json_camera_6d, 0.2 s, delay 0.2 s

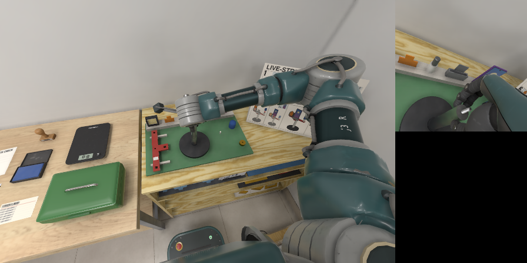R -15 -21 607, -1 60 80, 21 -78 58, 17, tips 14 30 124, 24 63 125, 6 62 125, -10 43 56, -22 42 51. Base. Head -13 53. Camera 627, 0 -60 -80
{"arm": {"position": [-0.015, -0.021, 0.607], "rotation": [-0.978, -0.177, 0.114, 0.210, -0.784, 0.584], "gripper": 0.017, "thumb": [0.014, 0.030, 0.124], "index": [0.024, 0.063, 0.125], "middle": [0.006, 0.062, 0.125], "ring": [-0.010, 0.043, 0.056], "little": [-0.022, 0.042, 0.051]}, "base": [0.000, 0.000, 0.000], "head": [-0.226, 0.926]}

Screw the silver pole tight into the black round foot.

{"arm": {"position": [-0.016, -0.020, 0.607], "rotation": [-0.440, -0.721, 0.535, 0.898, -0.353, 0.263], "gripper": 0.003, "thumb": [0.017, 0.043, 0.120], "index": [0.023, 0.057, 0.123], "middle": [0.006, 0.055, 0.123], "ring": [-0.011, 0.044, 0.055], "little": [-0.021, 0.041, 0.051]}, "base": [0.000, 0.000, 0.000], "head": [-0.225, 0.926]}
